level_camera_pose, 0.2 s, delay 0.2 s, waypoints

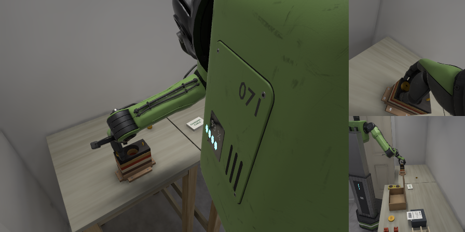R -203 561 507, 1 100 -1, -47 1 88, 36, tips 15 21 124, 24 72 125, 6 72 126, -10 41 66. Base. Camera 686, -1 62 78, 100 2 0
R449640377501600499453501588036t500500500i500500500m500500500r500500500 B500500500

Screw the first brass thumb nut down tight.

R449640377500600500407500536035t500502500m500499500
